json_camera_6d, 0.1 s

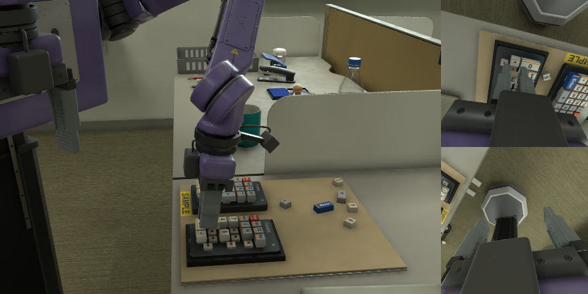R -204 10 464, 1 91 40, -57 34 -75, 94. L -21 113 718, -11 91 39, -13 -40 91, 16. Base. Camera 466, -1 -91 -40
{"right": {"position": [-0.204, 0.010, 0.464], "rotation": [0.823, 0.225, -0.521, -0.568, 0.337, -0.751], "gripper": 0.094}, "left": {"position": [-0.021, 0.113, 0.718], "rotation": [-0.985, -0.049, -0.168, -0.135, -0.402, 0.906], "gripper": 0.016}, "base": [0.000, 0.000, 0.000]}

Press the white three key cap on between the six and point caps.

{"right": {"position": [-0.204, 0.010, 0.464], "rotation": [0.823, 0.224, -0.522, -0.568, 0.337, -0.751], "gripper": 0.094}, "left": {"position": [-0.023, 0.115, 0.718], "rotation": [-0.989, -0.065, -0.132, -0.095, -0.397, 0.913], "gripper": 0.014}, "base": [0.000, 0.000, 0.000]}
